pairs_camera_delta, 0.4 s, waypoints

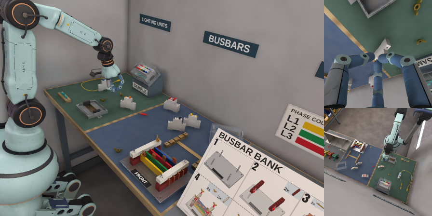R -250 -100 1175, 12 79 61, 28 -61 74, 6, tips 0 -16 143, 8 5 141, -7 4 141. Base. Camera 654, 9 -86 -50

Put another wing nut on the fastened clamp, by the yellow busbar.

position x=-65 y=-21 z=+71 rotation rx=-7.7 ry=-21.9 rz=-3.4 grip=+24 thumb thumb_x=+0 thumb_y=-7 thumb_z=+4 index index_x=+12 index_y=+7 index_z=+6 middle middle_x=-12 middle_y=+7 middle_z=+6
